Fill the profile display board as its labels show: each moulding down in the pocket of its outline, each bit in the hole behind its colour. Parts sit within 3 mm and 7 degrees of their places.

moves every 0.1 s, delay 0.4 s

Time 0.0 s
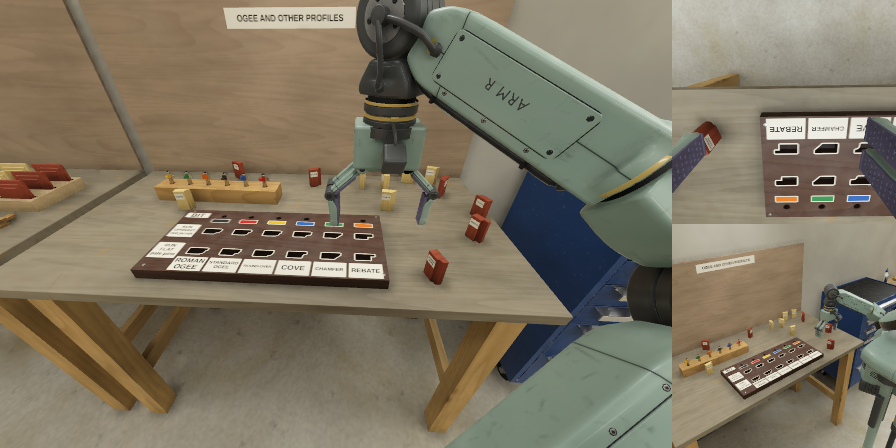C535 R515556331500600500400500508120e572538275 E504535

hold
R500497500
R500490500e500491500
R500482500e500482500
R500477500e500478500
R500476500e499477500
R500477500e499478500
R500483500e501482500
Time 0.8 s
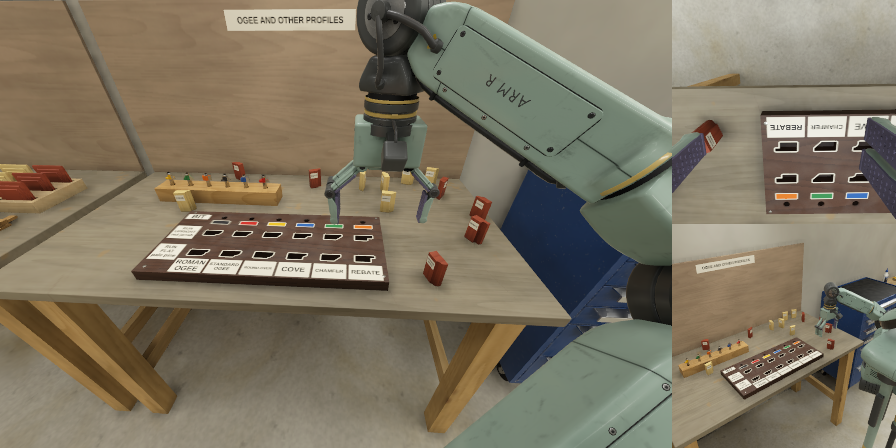C535 R515555331500600500400500508120e572539275 E504535

R500491500e502488500
hold
hold
hold
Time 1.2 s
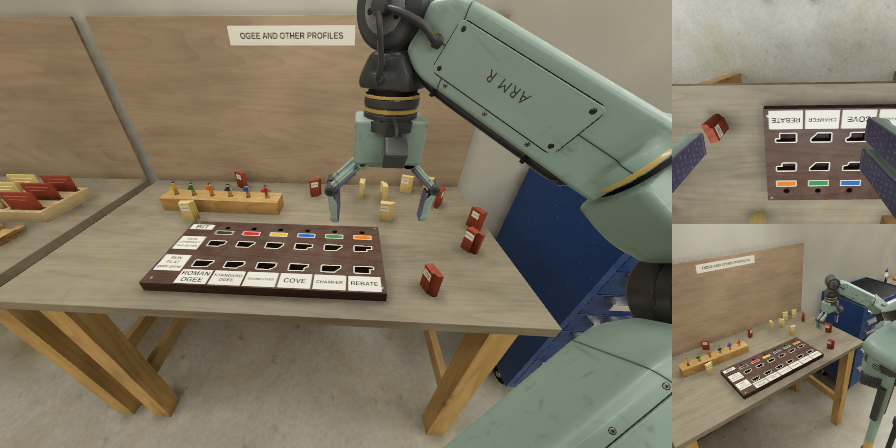C535 R515554331500600500400500508120e571538275 E504535

hold
hold
E503512
E509534
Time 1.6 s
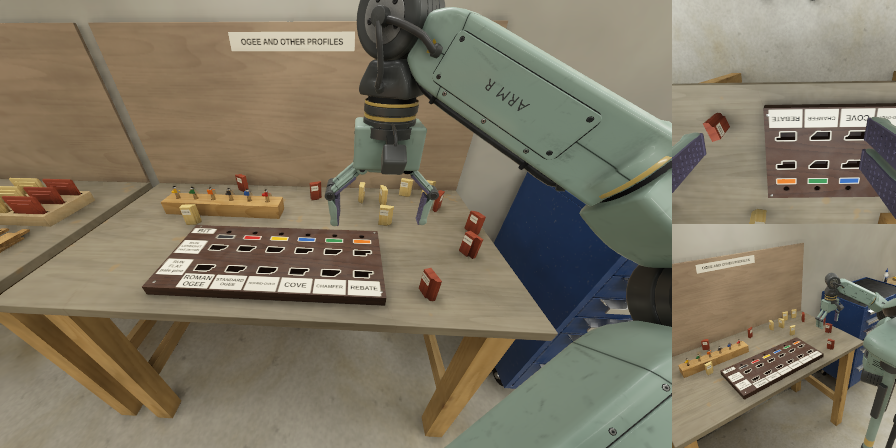C535 R515556331500600500400500508120e572538275 E504535

E515557
E517564
E513549
hold
hold
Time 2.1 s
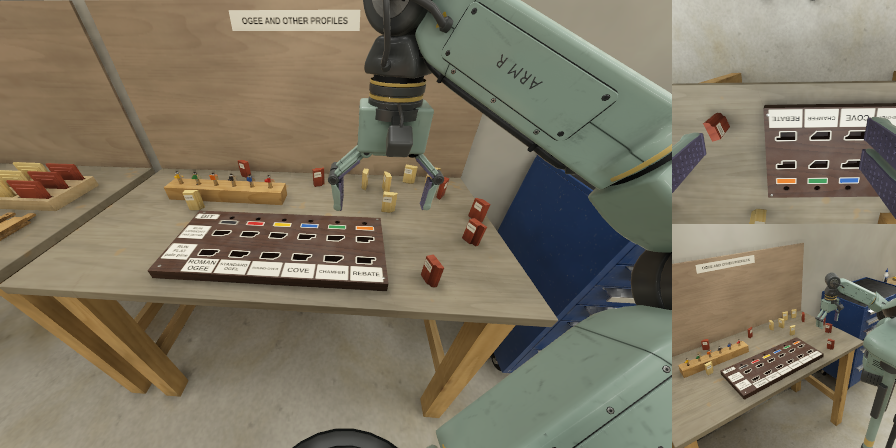C539 R518554331500600500401500510120e573536274 E505540

hold
hold
hold
hold
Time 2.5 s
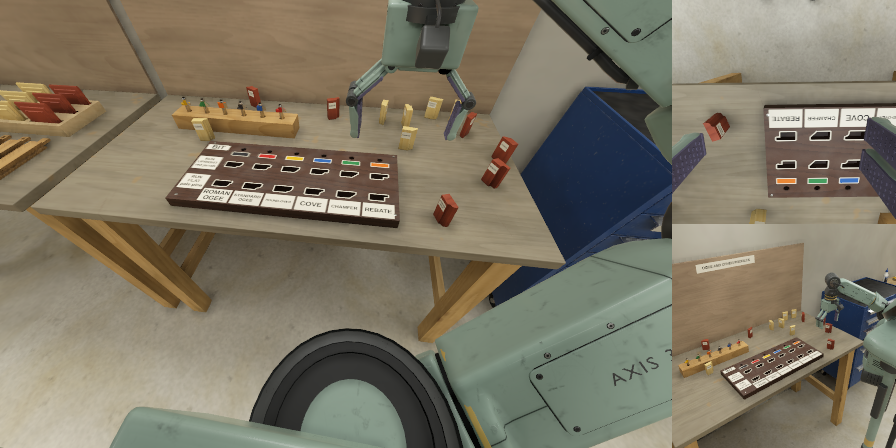C551 R523550332500600500401500515120e575532273 E508551

hold
B503497500
B510492500
B519485500
B528478500
B535472500
B541468499
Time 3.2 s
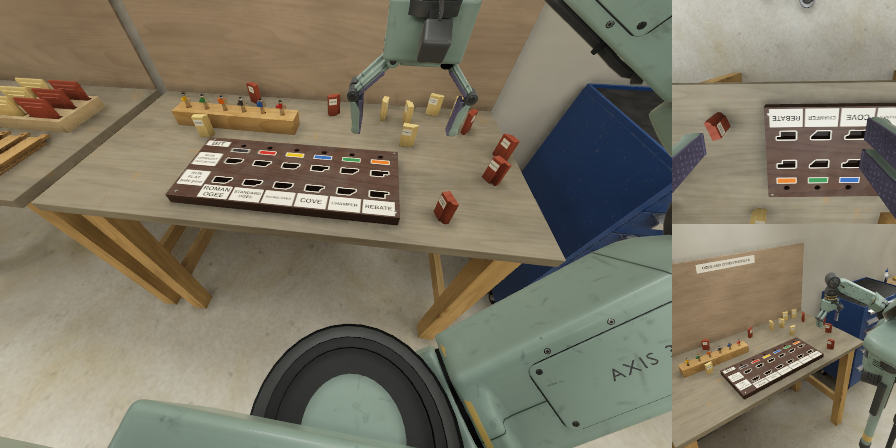C551 R523550332500600500401500515120e575532272 E509552

B546464499
B548462500
B549460500
B550459500
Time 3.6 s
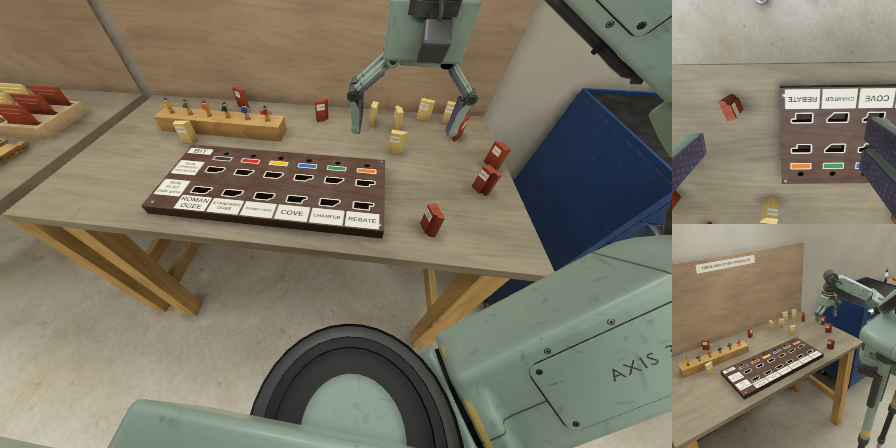C551 R523550332500600500401500515120e573532271 E509552

B548461500
B545464500
B541468499
B535473499
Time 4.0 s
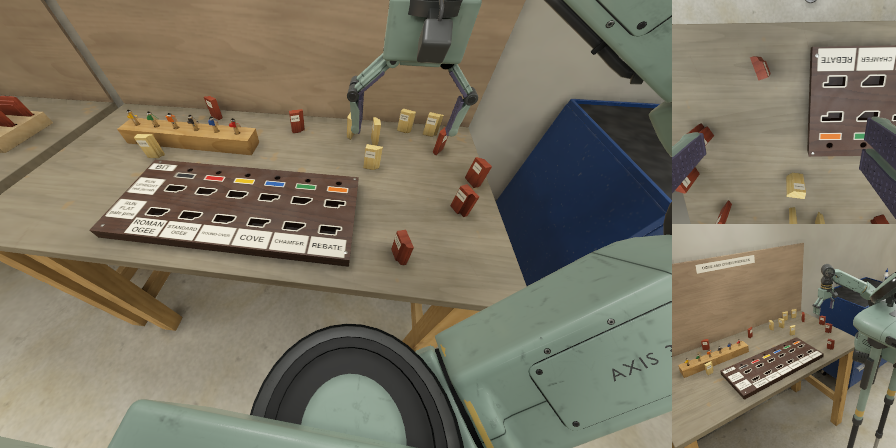C551 R523550332500600500401500515120e573532270 E509552

B528478500
B520484500
B511491500
hold
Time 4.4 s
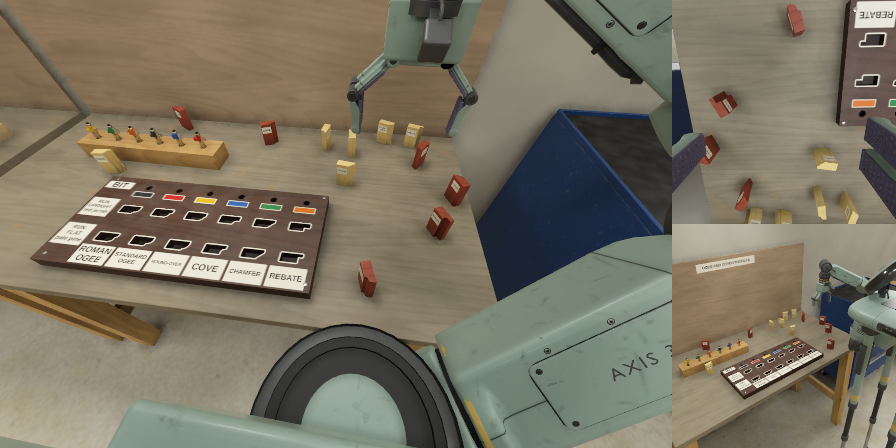C551 R523550332499600500401499515120e573532271 E509552

hold
hold
hold
hold
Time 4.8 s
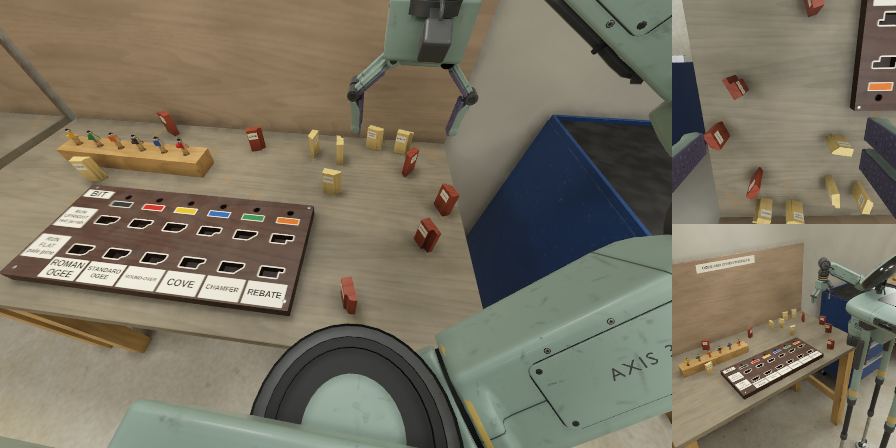C551 R523550332499600500401499515120e575532272 E509552

R492500512500504500460
R482500525500510500460
R474500536500522500460
R470501542500535500460e472484532
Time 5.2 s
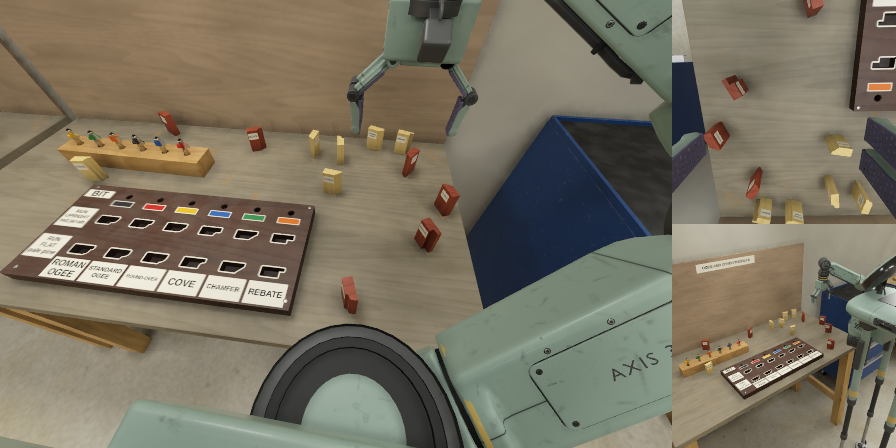C551 R523550332500600500401500515120e575532273 E509552

R470504544501541500460e473496541
R470510544501542500460e476506544
R473523538501542500460e481510536
R477536533501544500460e488515529
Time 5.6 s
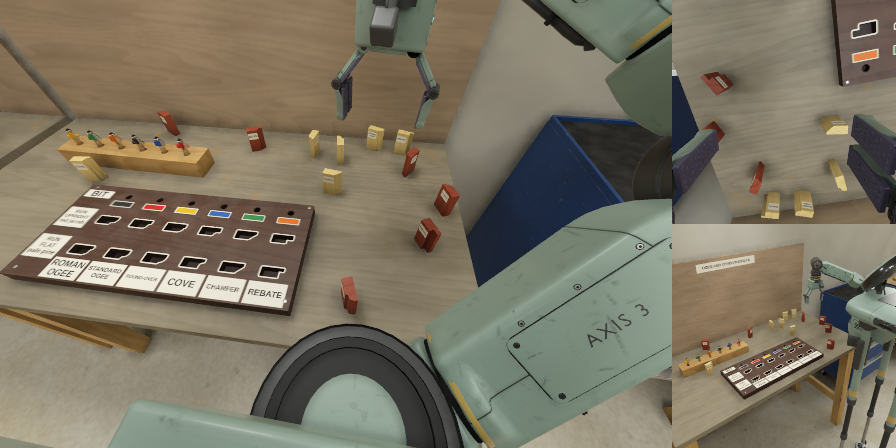C551 R515550344500600499408500539101e569526279 E509552

R484546524501544500465e497519520
R488553517501544500500e503519513
R492556511501543500500e508526511
R496553507501539500500e510524507
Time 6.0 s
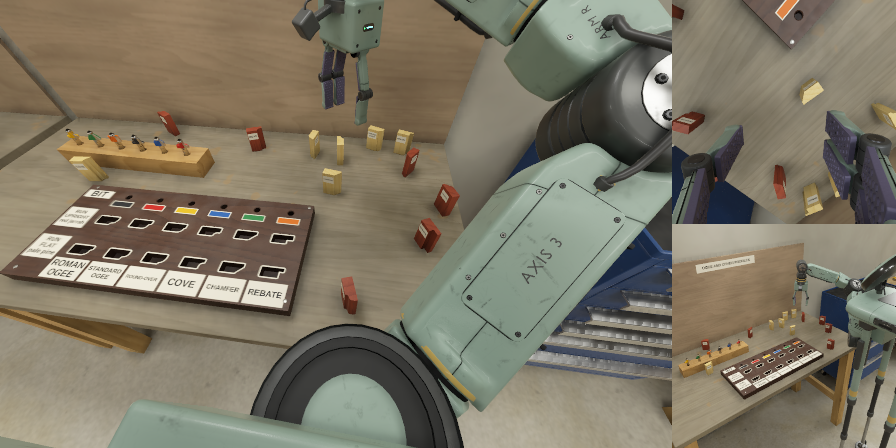C551 R503557362500600499450501586064e558527297 E509552

R498547504501527501500
R499536501501514501500
R500520500501505500500
hold
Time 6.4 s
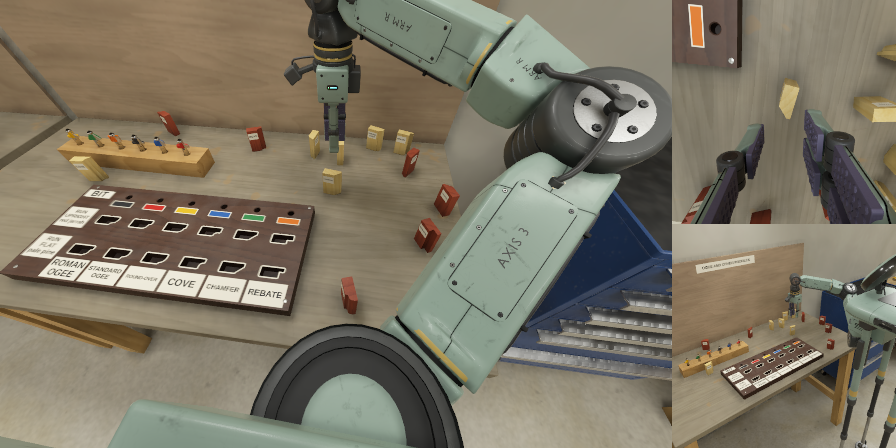C551 R498579368500600499512501599034e558536305 E509552

R500500499500500500500
hold
R500501500
R499508500
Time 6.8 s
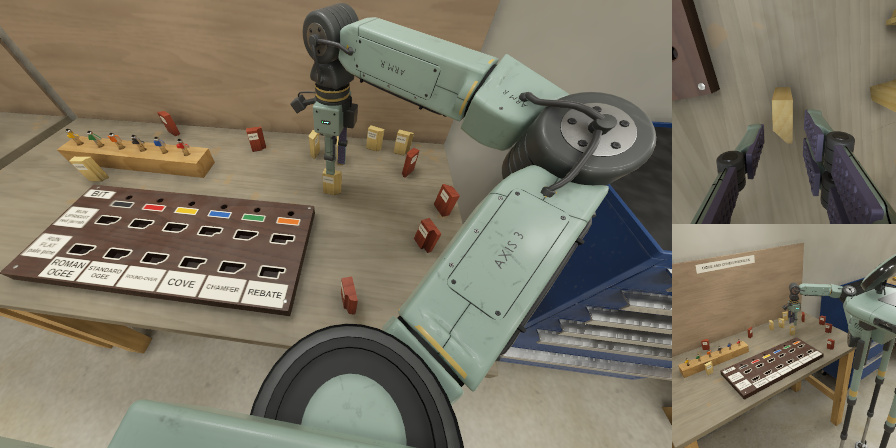C551 R498593369500600500531500595034e561542306 E509552

R499515500500499500500
R500520500
R500521500
R500517500
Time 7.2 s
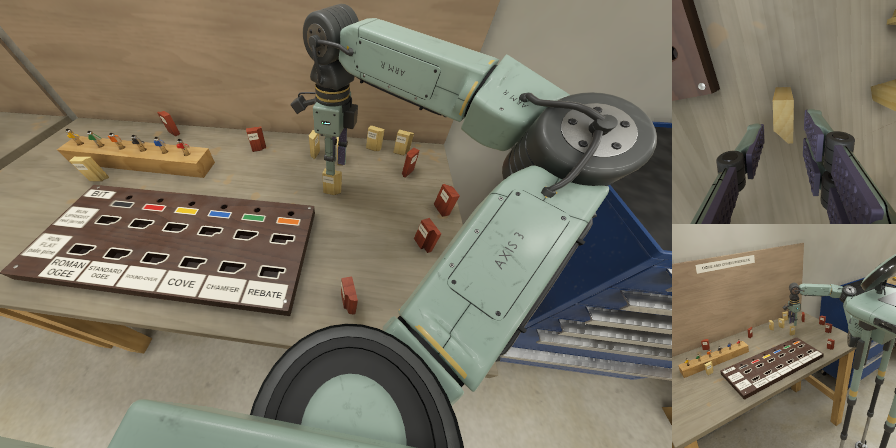C551 R498593369500600500531500595034e561542306 E509552

R500511500500500501466
R500505499
R500503500
hold
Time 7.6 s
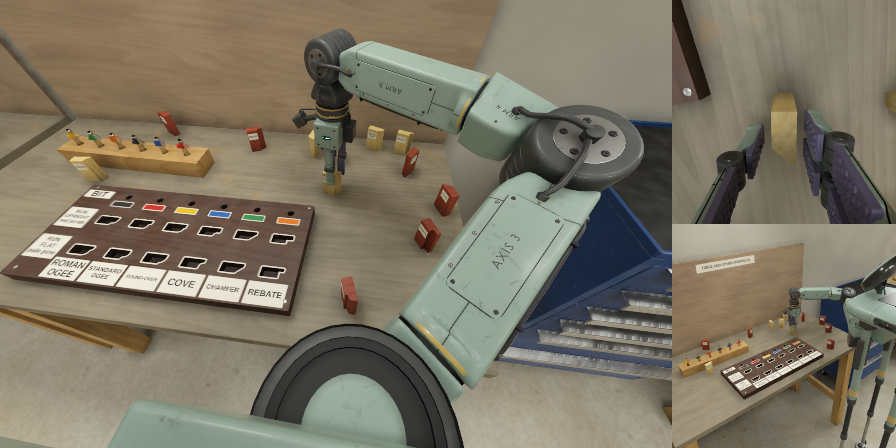C551 R497601369500600500530500595034e562545306 E509552

hold
hold
hold
hold
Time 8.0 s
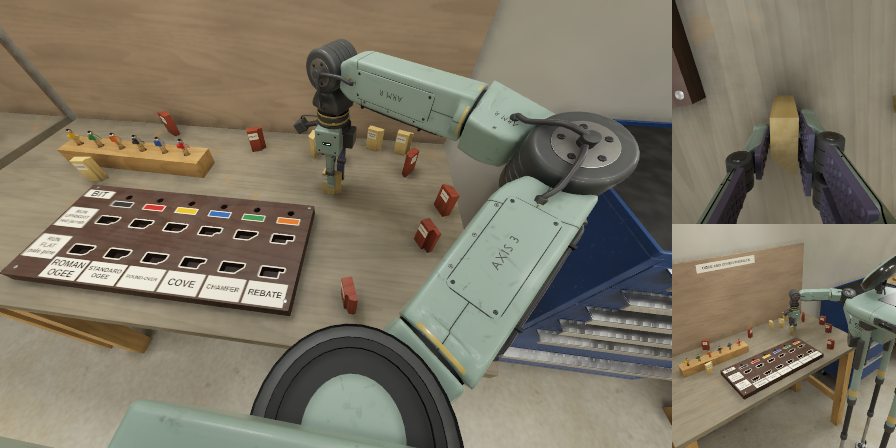C551 R497604369499600500530500595020e563547306 E509552

R499486498500499500500
R496472495
R490462487500498499500
R482460479500498500500
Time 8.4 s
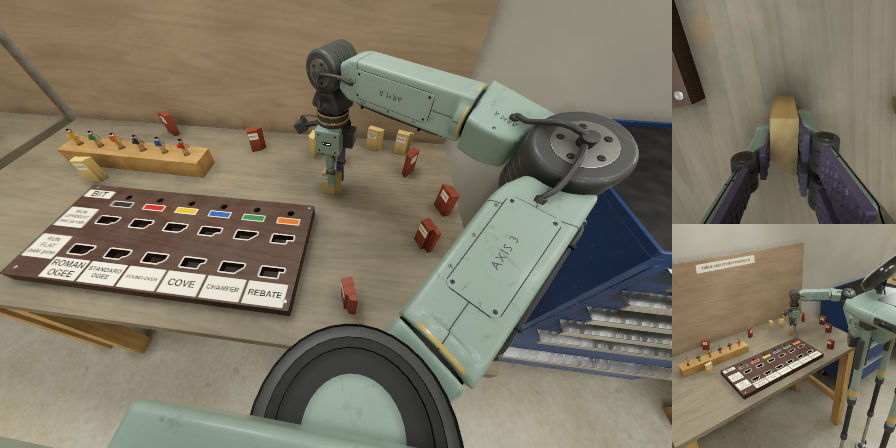C551 R497604369499600500530500595018e563547307 E509552

R473465468500497500500e494491500
R468474460499496500500e494498504
R464484455499496500500e492493504
R461490452499496500500
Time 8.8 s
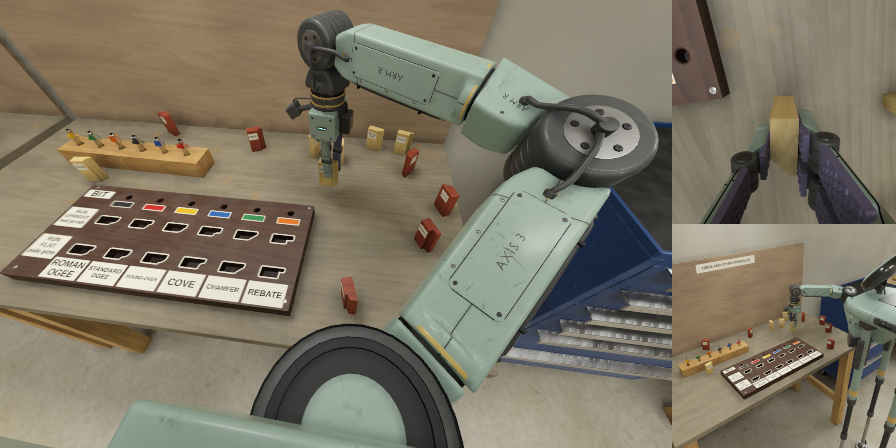C551 R494591365500600500528500596018e561542305 E509552

R459496449499496500500e486499512
R459500449499496501500e483505517
R460504450499496501500e480499516
R460507450499496500500e474504523
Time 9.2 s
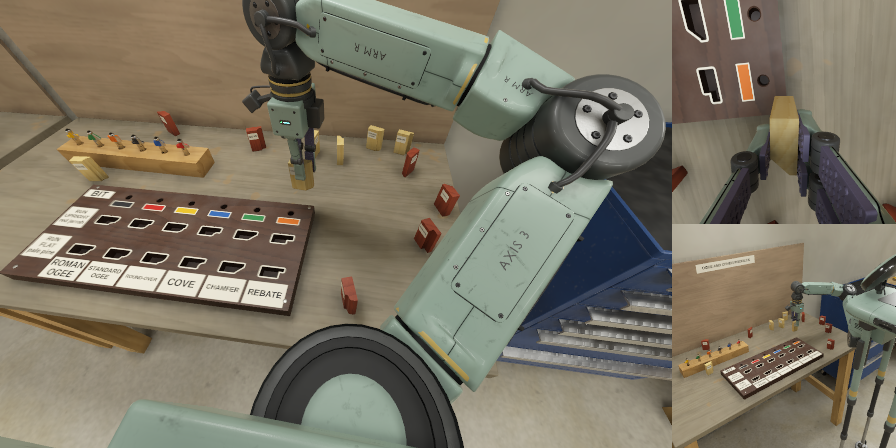C551 R480581347500600501523499597018e559538305 E509552

R462514453500496501500e470506524
R466520459499497501500e470509524
R476524470e475517523
R486525484499499501500e486517516
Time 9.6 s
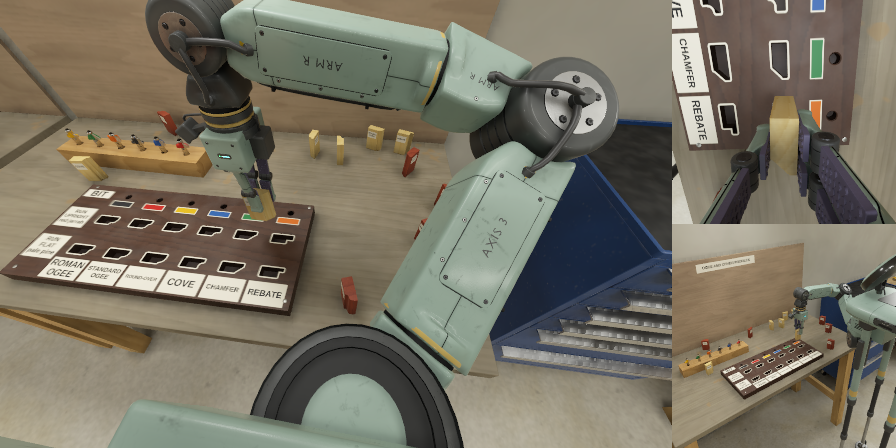C551 R462581325500600501517499599018e551536311 E509552

R494520494e495511507
R499512498e499505502
R500505499e501503501
hold
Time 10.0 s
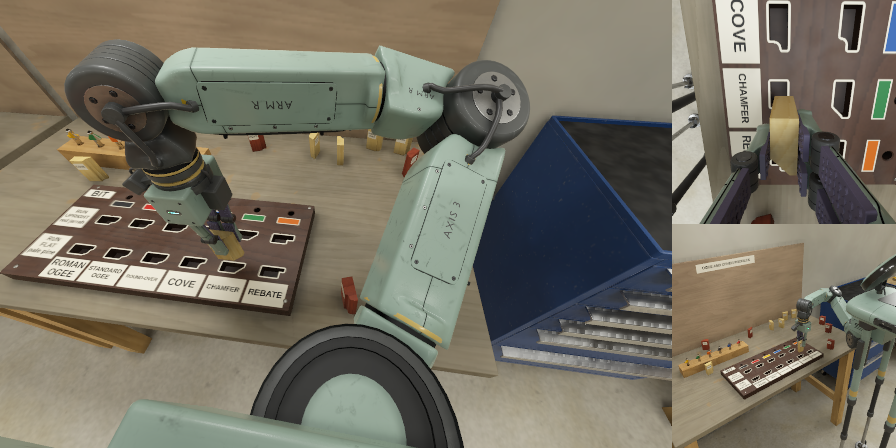C551 R449590310500600500513500599018e539540321 E509552

hold
hold
R499501501
R498502502
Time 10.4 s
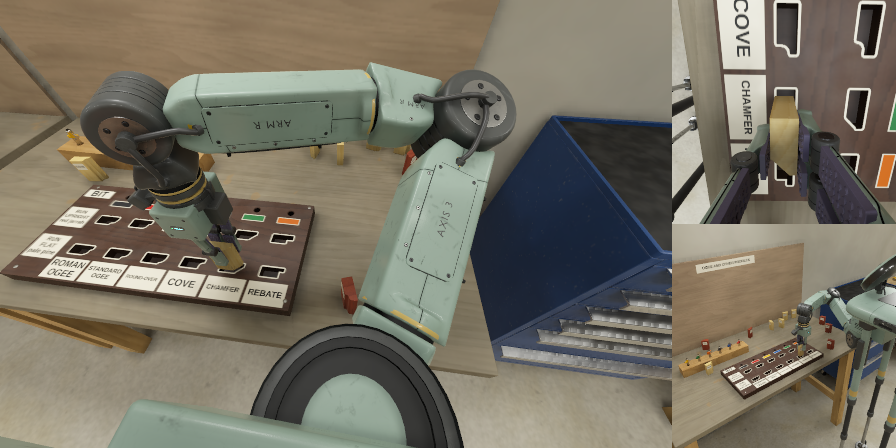C551 R449594309499600500513500599018e538543323 E509552

R498504502
R499504501
R500504500
R500505500
R500505500
R499504500
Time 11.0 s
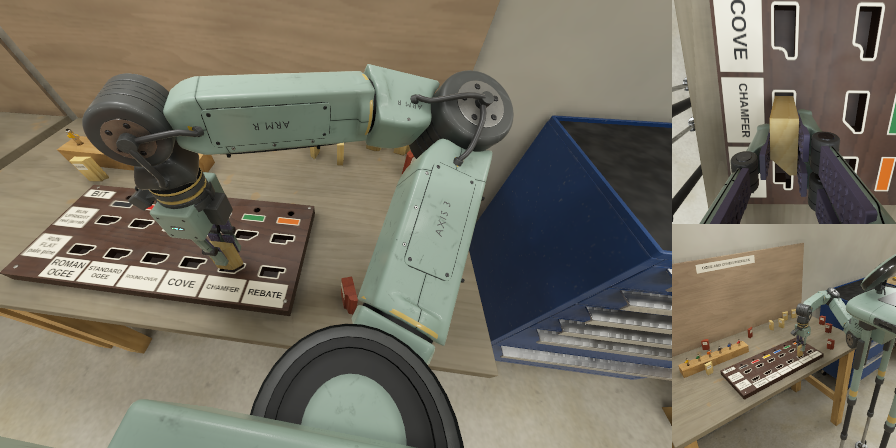C551 R448595310499600500513500599018e537544324 E509552

R500505500
R500505500
R500504500
R500504500
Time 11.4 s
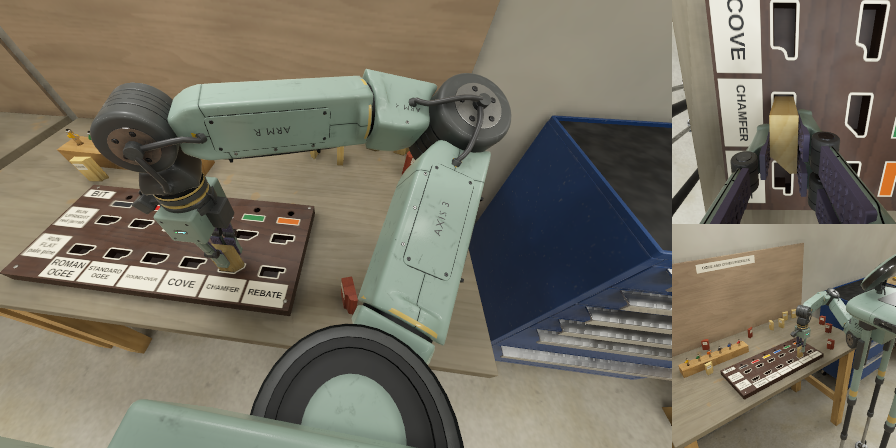C551 R448597310499600500513500599018e537544324 E509552

R500505500
R500505500
R500504500
R500503500
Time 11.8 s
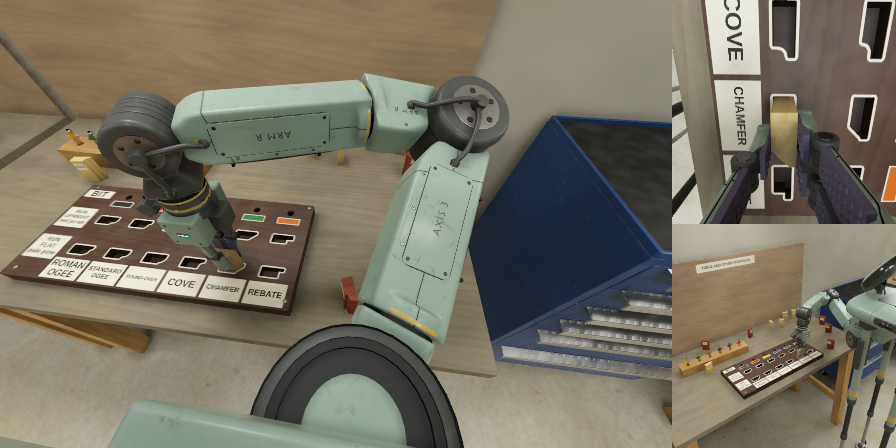C551 R448599310499600500513500599018e537545324 E509552

hold
hold
R500500500500500500510
R500500500500500500509
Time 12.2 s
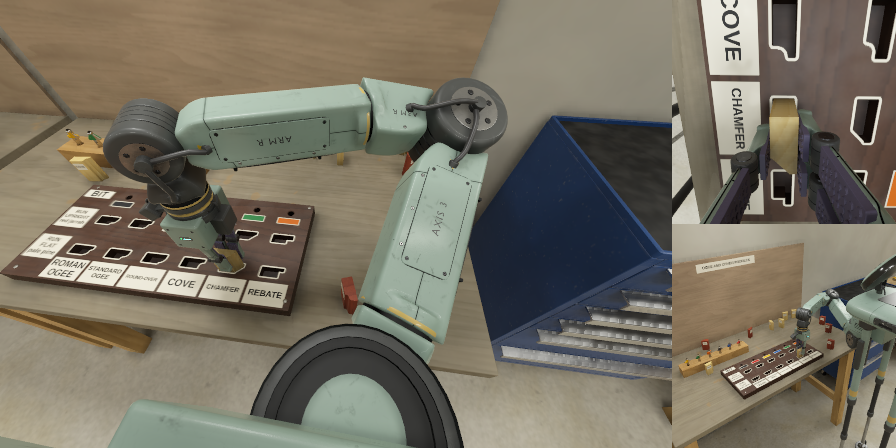C551 R448601310499600500513500599018e537546325 E509552

hold
hold
R500499500500500500506
R500490500
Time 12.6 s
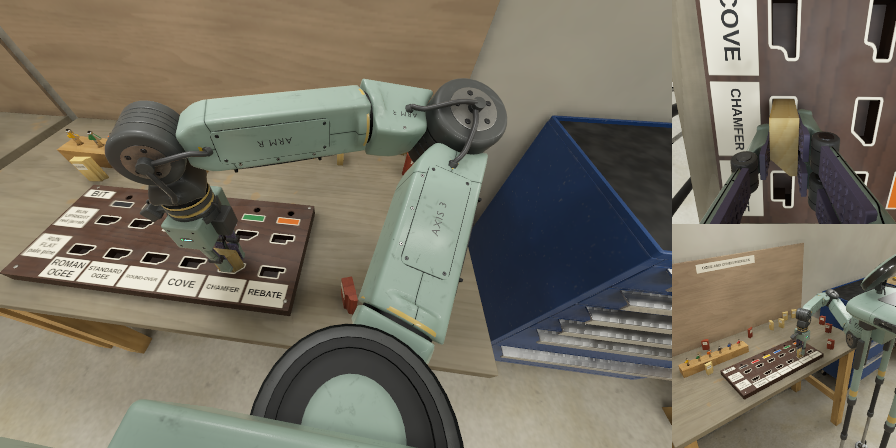C551 R448602310499600500513500599019e537546325 E509552

R500477499
R501469500
R503468500
R515476503500503500500
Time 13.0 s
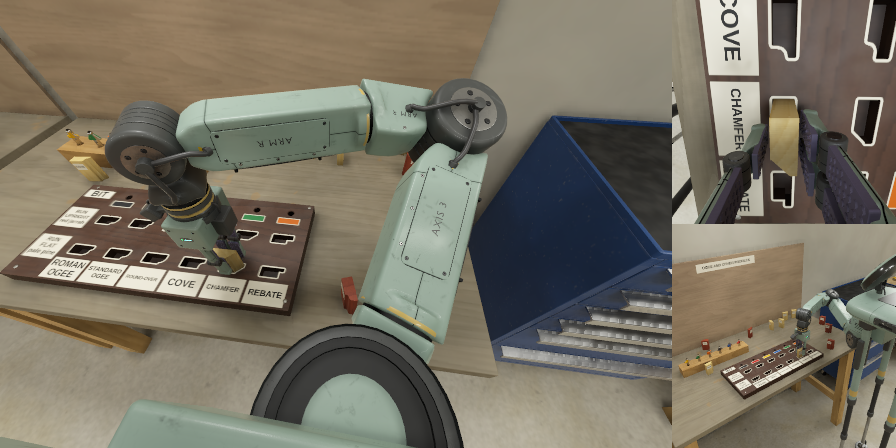C551 R448602310499600500513500599028e537546325 E509552

R532488506500506499500
R548496508500512499500
R558499510500518500500
R562500511500522500500e556519460
